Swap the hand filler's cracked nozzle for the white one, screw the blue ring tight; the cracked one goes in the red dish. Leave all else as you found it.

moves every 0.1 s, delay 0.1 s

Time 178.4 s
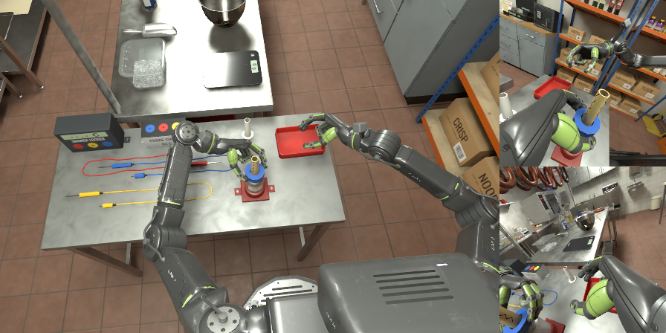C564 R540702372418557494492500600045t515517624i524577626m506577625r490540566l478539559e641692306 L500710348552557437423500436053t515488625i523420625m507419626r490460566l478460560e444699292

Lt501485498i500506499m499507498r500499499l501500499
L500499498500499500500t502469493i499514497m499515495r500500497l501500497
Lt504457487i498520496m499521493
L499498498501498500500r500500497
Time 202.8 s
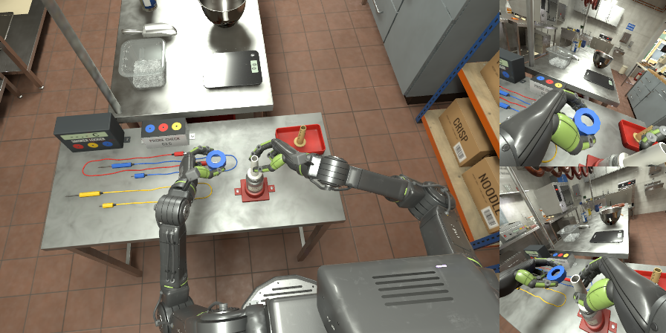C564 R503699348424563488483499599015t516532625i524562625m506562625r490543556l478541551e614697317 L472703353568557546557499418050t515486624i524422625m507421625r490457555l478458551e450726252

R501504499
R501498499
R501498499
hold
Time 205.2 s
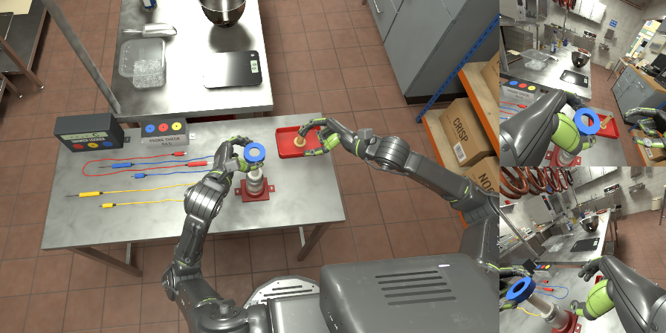C564 R538690360419558493492500600047t515516624i524577625m506577625r490541566l479540559e643688307 L500683347573557537545500411050t515486624i524422625m507421625r490457555l478458551e453721272

R499499499
hold
hold
hold
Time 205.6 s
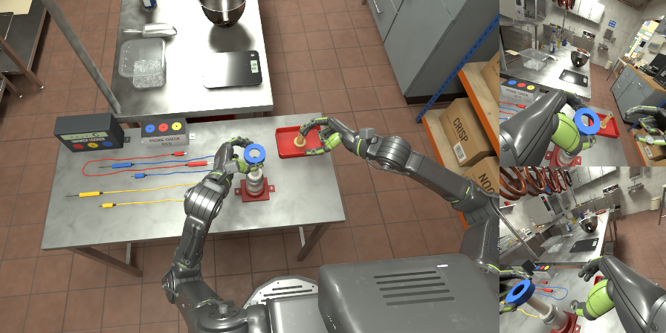C564 R538690361418557494492500600047t515516624i524577625m506577625r490540566l479539560e644688306 L500684347574557536544500410050t515486624i524422625m507421625r490457555l478458551e453721271

R499499499
L499499498
hold
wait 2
L501503499500495500500
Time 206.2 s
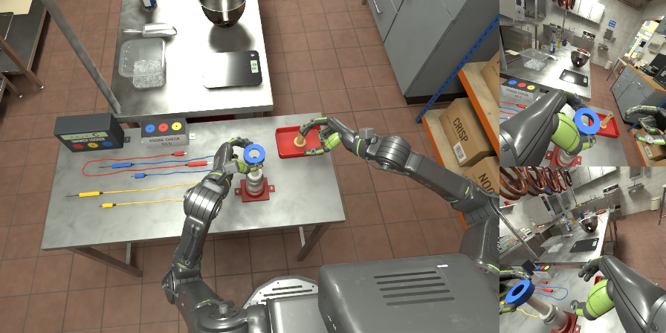C564 R538690361418557494492500600047t515516624i524577625m506577625r490540566l479539560e643688306 L499684347574557536544500410050t515486624i524422625m507421625r490457555l478458551e453721271

L502508498500490500500t505457486i497522495m499522493
L503512497500483500500
R500499498 L503513496500478501500
L504513496500475501500
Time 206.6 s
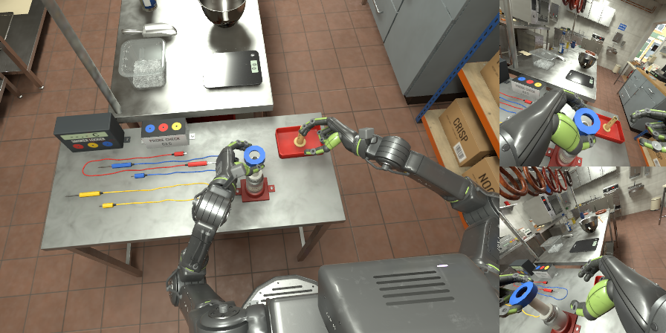C564 R538690361418557494492500600047t515516624i524577625m506577625r490540566l479539560e643688306 L500688347568557546557499418050t516486624i523422625m507421625r490457555l478458551e457724269

L504514496500474500500
L503514496500474500500
L502514496500474500500
L502514497500474501500e529505501
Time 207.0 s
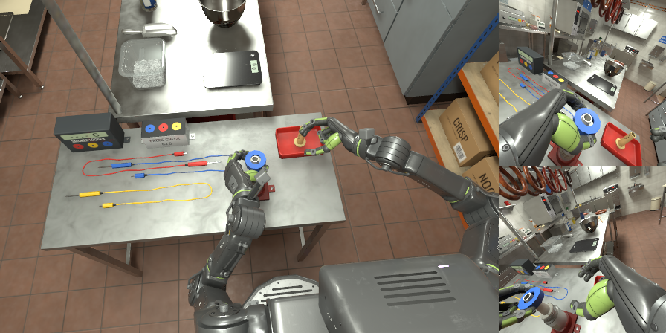C564 R538690360418557494492500600047t515516624i524577625m506577625r490540566l479539560e643688306 L500694346546557568583499444050t517486624i523422625m506421625r490457555l478458551e470729267

L503514497500474501500t502456486e528503503
L503513498500475501500e528502503
L503512498500477500500e527501503
L502511498501481500500e521500502
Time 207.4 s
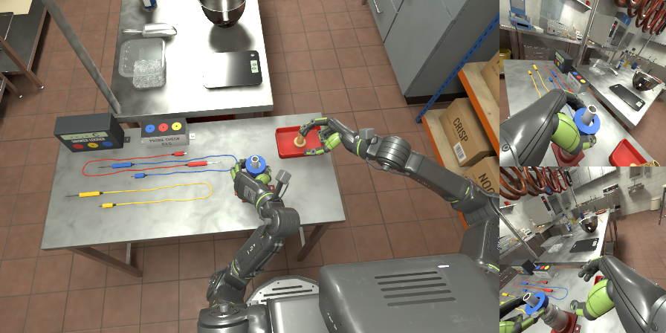C564 R538690360418557494492500600047t515516624i524577625m506577625r490540566l479539560e643688306 L501701346518558580598499479050t516486624i523422625m506421625r490457555l478458551e482731267

L501512498501485500500
L500514499500492500500
L499514499
R499499499 L498509499
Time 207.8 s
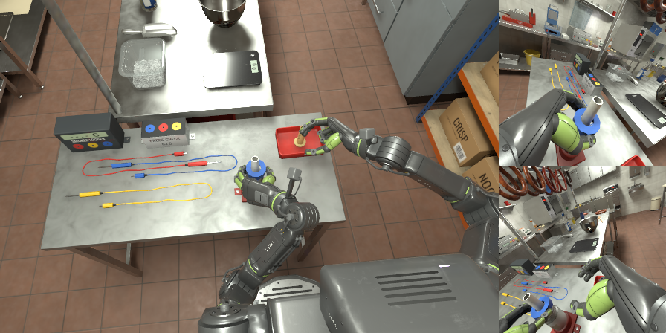C564 R538690360418557494492500600047t515516624i524577625m506577625r490540566l479539560e643688306 L501707346500557582600499501050t516486624i523422625m506421625r490457555l478458551e489732267

hold
hold
hold
hold
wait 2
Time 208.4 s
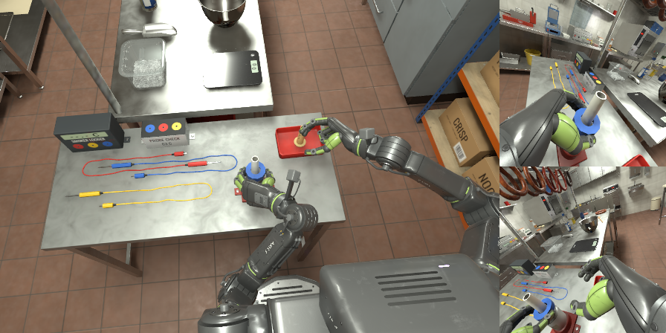C564 R538690361418557494492500600047t515516624i524577625m506577625r490540566l479539560e643688306 L501709346500558582600499501050t516486624i523422625m506421625r490457555l478458551e488732265

L498499499
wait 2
Lt502457486
hold
L499500498
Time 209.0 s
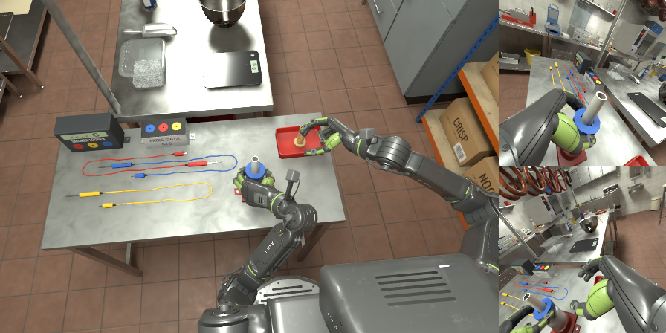C564 R538690361418557494492500600047t515516624i524577625m506577625r490540566l479539560e643688306 L501709346500558582600499501050t516486624i523422625m506421625r490457555l478458551e488732265

L498501498
L498502499
L499502499
L499503499
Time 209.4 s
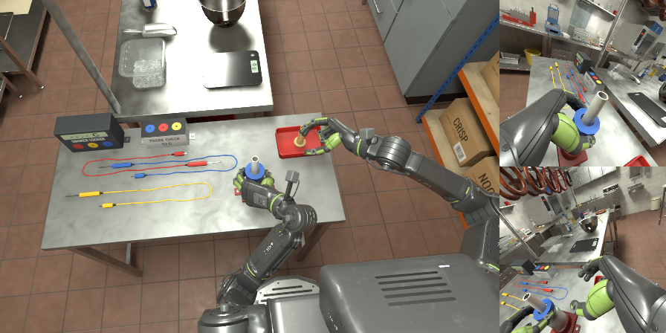C564 R538690361418557494492500600047t515516624i524577625m506577625r490540566l479539560e643688306 L500710346500557582600499501050t515486624i523422625m506421625r490457555l478458551e488732264

L499503499
L499502498
L499503498
L499499499
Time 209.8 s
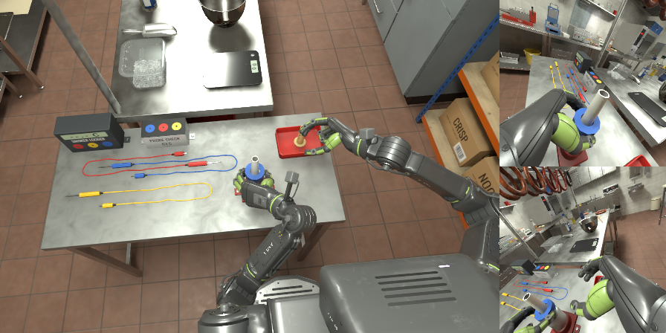C564 R538690360418557494492500600047t515516624i524577625m506577625r490540566l479539560e643688306 L500711346500557582600499501050t515486624i523422625m507421625r490457555l478458551e487733263

hold
hold
hold
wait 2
L498499498500508500500
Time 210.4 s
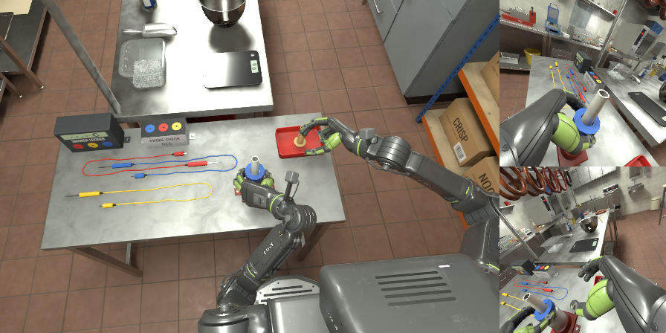C564 R538690361418557494492500600047t515516624i524577625m506577625r490540566l479539560e643688306 L500711346500557582600499501050t515486624i523422625m507421625r490457555l478458551e488733264

L497500499500518500500
L494501500500529500500e453500481
L493502501500538500500e434494478
L493502503500542500500e424484478
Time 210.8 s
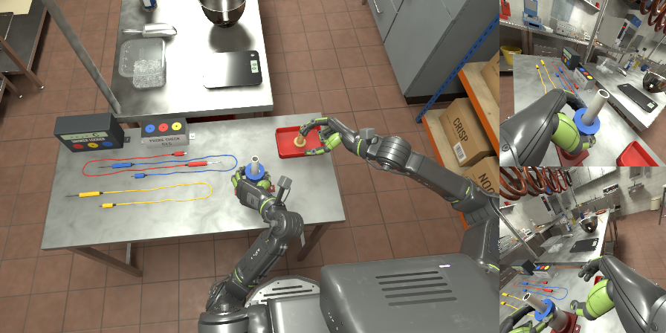C564 R538690360418557494492500600047t515516624i524577625m506577625r490540566l479539560e643688306 L500711346520557580597499477050t515486624i523422625m507421625r490457555l478458551e477733259

L494502503499542500500e420472481
L495502504499542500500e421460486
L496503504499541500500e426451492
L497502503500537500500e438448500
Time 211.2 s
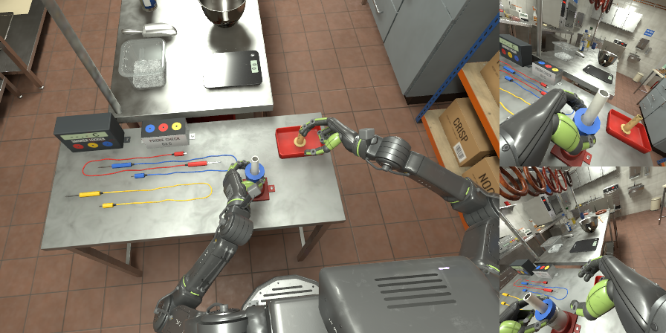C564 R538690360418557494492500600047t515516624i524577625m506577625r490540566l479539560e643688306 L500710347562557554566500425050t516486624i523422625m507421625r490457555l478458551e444722251

L498502503500531499500e450444508
L499502502499528499500e458441515
L499502502499526500500e470447519
L498503502499523501500
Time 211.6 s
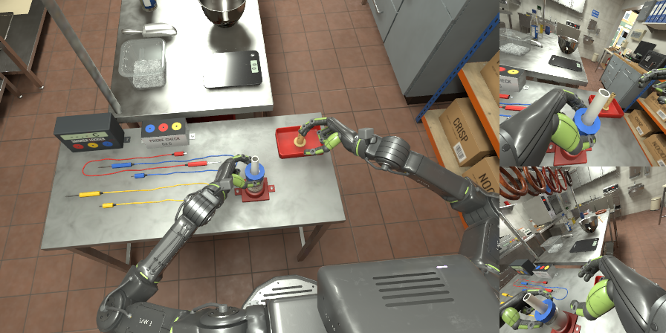C564 R537690361418557494492500600047t515516624i524577625m506577625r490540566l479539560e643688306 L500710347580557518522500403050t516486624i523422625m507421625r490457555l478458551e422699254

L499503502499523501500
L499502502499524500500
L500503503499530500500
L501503504500538500500t501457486m499521494
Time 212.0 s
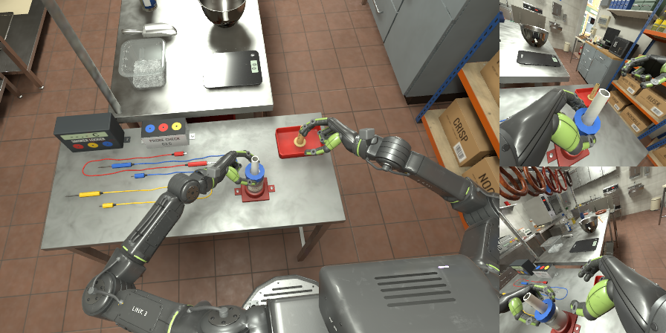C564 R538690360418557494492500600047t515516624i524577625m506577625r490540566l479539560e644688306 L500710348582557490489500401050t516486624i523422625m507421625r490457555l478458551e419691262

L502502504500543500500
L504502504500544500500
L504501503500544501500
L505501502500543501500
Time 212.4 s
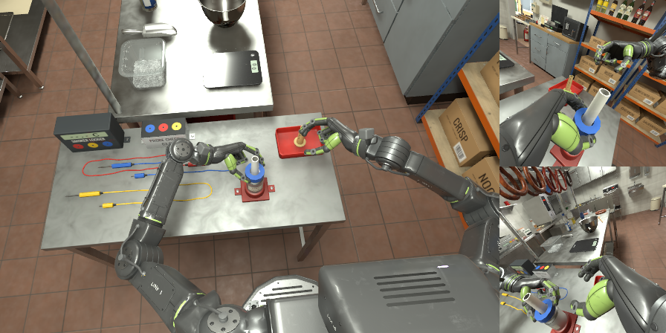C564 R538690361418557494492500600047t515516624i524577625m506577625r490540566l479539560e643688306 L500711348563556447435501424050t516486624i523422625m507421625r490457555l478458551e434695284

L504500501500538501500
L503500499500529501500
L501499498500517501500
hold
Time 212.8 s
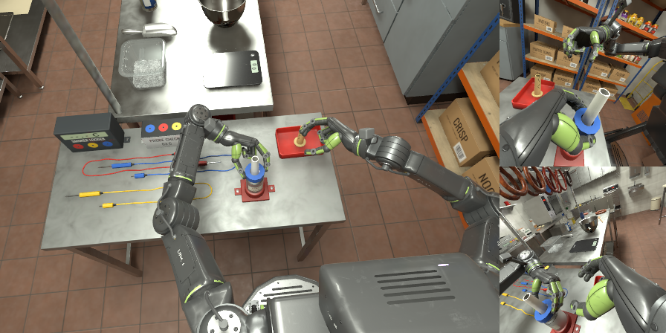C564 R538690361418557494492500600047t515516624i524577625m506577625r490540566l479539560e643688306 L501711349528557423406501467050t516486624i523422625m507421625r490457555l478458551e454686306

hold
L499500498500501500500t501458488i499521496
Lt500479497i500510499m500510498
Lt500501500i499500500m500500501
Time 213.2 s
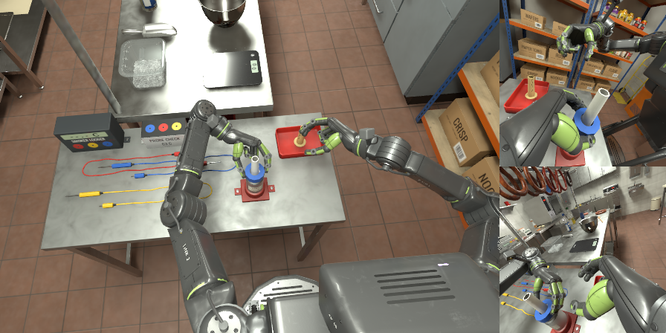C564 R538690360418557494492500600047t515516624i524577625m506577625r490540566l479539560e644688306 L501711348523557421404501473050t515486624i523422625m507421625r490457555l478458551e457685308

Lt500502500i499498500m500498500
L499500498500499500500t500504500i499496500m500496500
Lt500512499i500489500m500489499r500502502l500501501
L499499498500498500500t500510500i501488500m500489499r500501503l501503503
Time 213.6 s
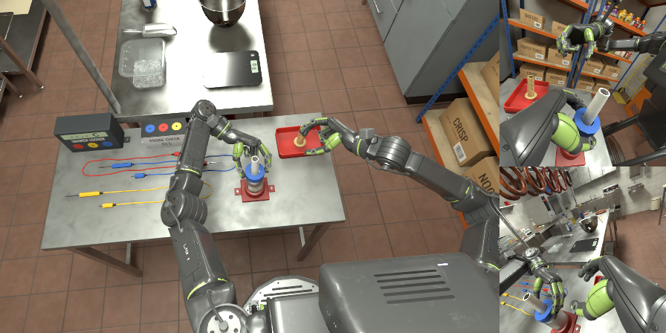C564 R538690361418557494492500600047t515516624i524577625m506577625r490540566l479539560e644688306 L501711349523557421404501472055t515489624i523419625m507418626r490457555l478458551e457685308

L499498498500492500500t500505500i501494500m500495500r500502507l500502505
L497499498500483500500t500498500i501501500m500501500r500500505l500501503
L495500497500472501500i500504500r500501503l500500502e457518464
L494500495500463500500m500502500r500500502l501500502e448519449
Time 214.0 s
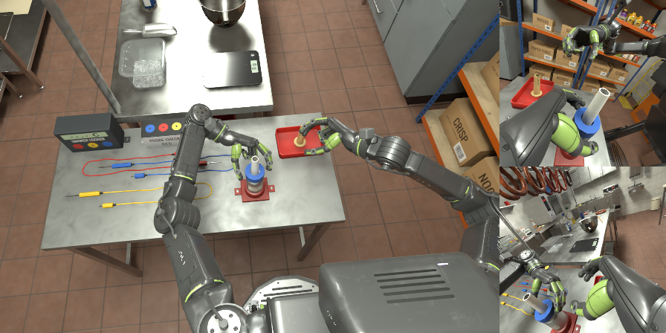C564 R538690361418557494492500600047t515516624i524577625m506577625r490540566l479539560e644688306 L501711349533557425408500460072t515497624i524410625m507410625r490459561l478461556e451688303

L494500494501457500500i500501500r500500502
L495499494501454500500r500500502
L497498494500456500500r500500502l500500502
L498498494500460500500
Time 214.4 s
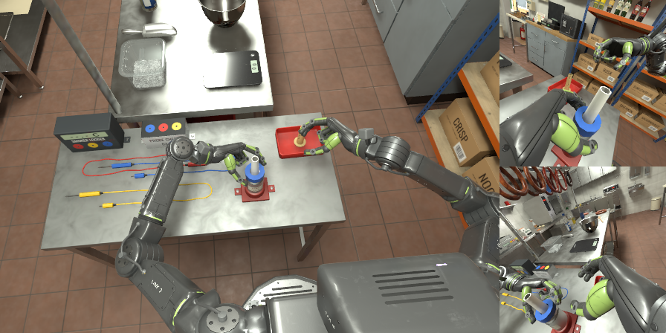C564 R537690360418557494492500600047t515516624i524577625m506577625r490540566l479539560e644688306 L499711348569558456447500415068t515495624i524412625m507412625r490459564l479461557e429695278

L499499494500464500500r500500502l500500502
L500498495501470499500r500501501
L501498496501476499500
L502498496500479499500
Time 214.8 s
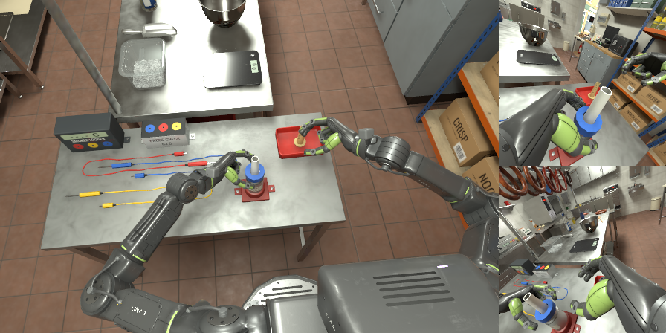C564 R537690360418557494492500600047t515516624i524577625m506577625r490540566l479539560e644688306 L499711347582558497496500400068t515495624i524412625m507412625r490459566l479461559e418689260

L503498496500478500500e508523487
L503498496500474500500e522547485
L501499496500470500500e533556487
L501498496500466500500e543556494
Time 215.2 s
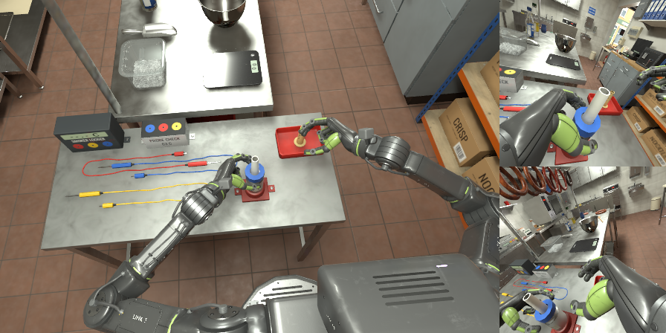C564 R537690361418557494492500600047t515516624i524577625m506577625r490540566l479539560e643688306 L500711346579557523529499404068t515495624i524412625m507412625r490460566l479461560e421698254

L502498496500464500500
L503499497500461500500
L505499496500457501500
L507499496500454501500e586536529
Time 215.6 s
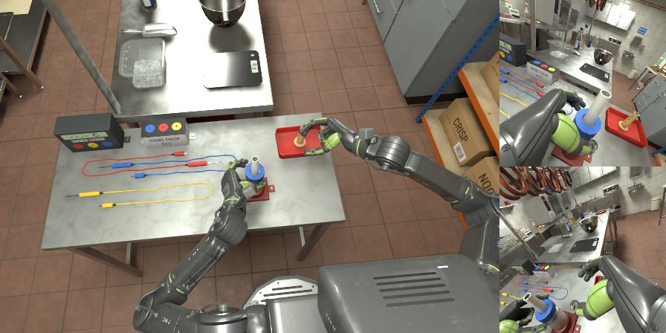C564 R537690360418557494492500600047t515516624i524577625m506577625r490540566l479539560e643688306 L499711346557557559572499431068t515495624i524412625m507412625r490460566l479461560e442721254

L508499496500454500500e583521534
L508498497499462500500e566508530
L507498498499473501500e551502520
L504499499499484501500e532500509
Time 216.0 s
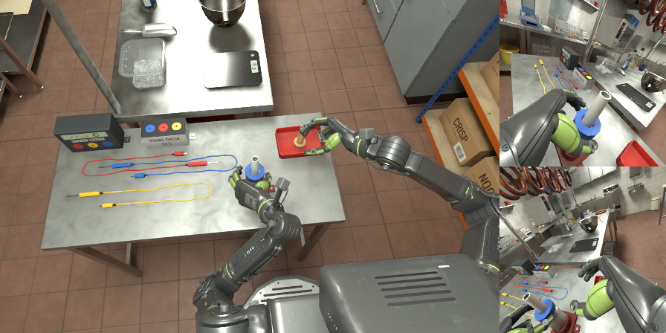C564 R538690361418557494492500600047t515516624i524577625m506577625r490540566l479539560e643688306 L500711346511557581599499487068t515495624i524412625m507412625r490460566l479461560e475731265

Le514501503
L499499499500499500500
hold
Lt500495500i500503500m500504500
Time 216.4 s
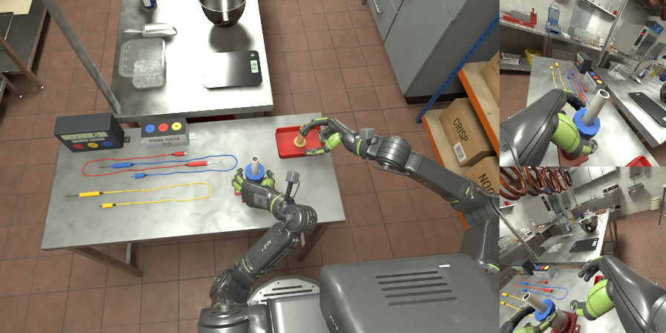C564 R538690360418557494492500600047t515516624i524577625m506577625r490540566l479539560e643689306 L500711346499558582600500501068t515495624i524412625m507412625r490460566l479461560e483731267

Lt500487500i500512500m500512500
L500499499500501500500t500487500m500512500
Lt500493501i500511500m500512500
Lt500496500i500502500m500502499
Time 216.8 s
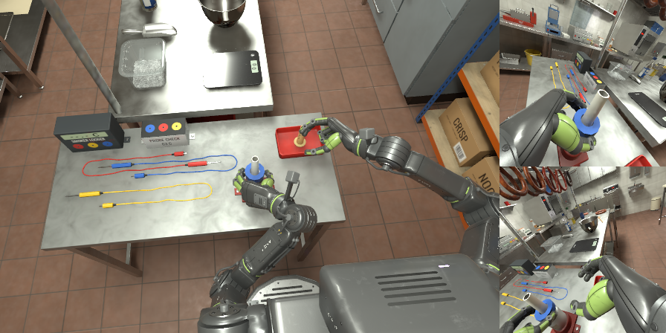C564 R538690361418557494492500600047t515516624i524577625m506577625r490540566l479539560e643688306 L501711346500558582600500501053t515488624i524420626m507420626r490460566l479461560e483731267

L499499499500501500500t501479497i499509499m499509497r500500498l500500498
Lt503462491i498516497m499515495r500500497l501500497
Lt503456486i498521495m499520493
L499499498500501500500t503458487r500500497l501499497
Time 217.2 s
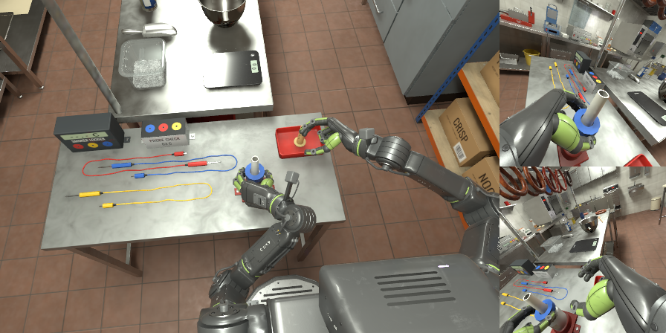C564 R538690361418557494492500600047t515516624i524577625m506577625r490540566l479539560e643688306 L501711346501558582600500500051t515487625i524421626m506421625r490460564l479461558e482731267

L498500498500506500500t503456486i498523495m500522493r500500497
L496500499500514499500t503457486l500500498
L494500500500525499500r500500497l500500498
L492501501500536500500e437493475
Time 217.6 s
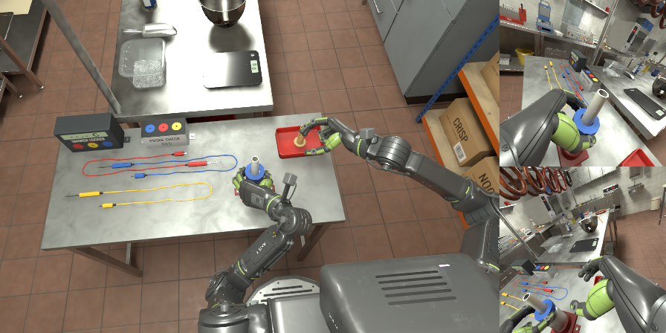C564 R538690361418557494492500600047t515516624i524577625m506577625r490540566l479539560e643688306 L500711346509558581599499490050t516486625i524421625m507421625r490460561l479460555e478732265

L492501503500542500500r500499497l500499498e421481474
L493502504500544500500e415467475
L494502504500543500500e419455480
L495502504500542500500m499521494r499499499l500499498e427445488
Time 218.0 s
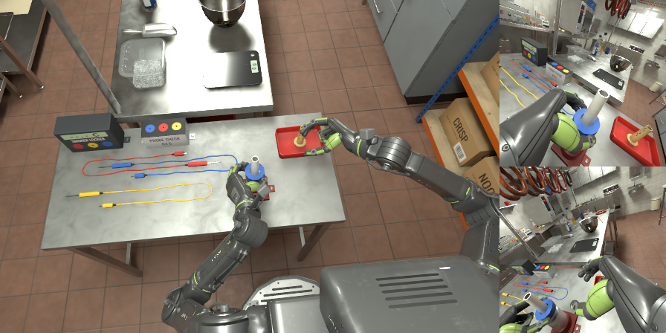C564 R538690360418557494492500600047t515516624i524577625m506577625r490540566l479539560e643688306 L500710346552558563577500437050t516486625i524422625m507422625r491459558l479459553e449724255

L496501504500537499500e442444497
L498501503499531499500e454443506
L499501502499527500500r500499499e465443514
L498502502499524500500e475449517
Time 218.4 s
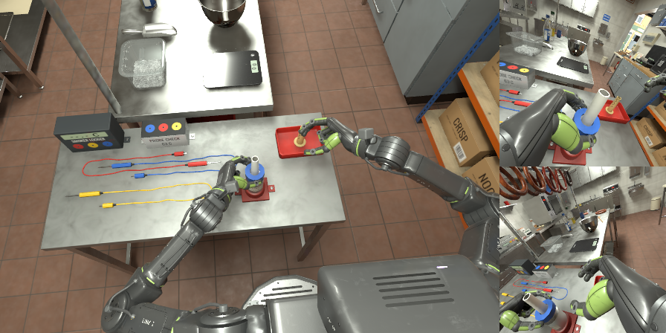C564 R537690361418557494492500600047t515516624i524577625m506577625r490540566l479539560e643688306 L500710347577557527533500406050t516486625i524422625m507421625r490459557l478459551e423701253

L498502502500522500500
L498502502500521500500
L498502503499521500500
L499502503499524500500
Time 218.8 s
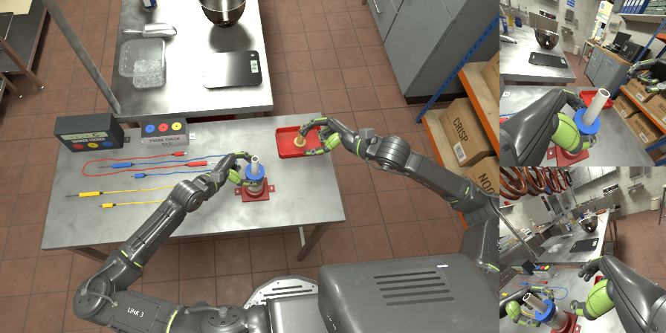C564 R538690360418557494492500600047t515516624i524577625m506577625r490540566l479539560e644689306 L500710347582557500501500400050t516486625i524421625m507421625r490458556l478458551e416686260

L500502504499532500500
L501502505500540500500
L503501505500544500500
L504501504500545500500
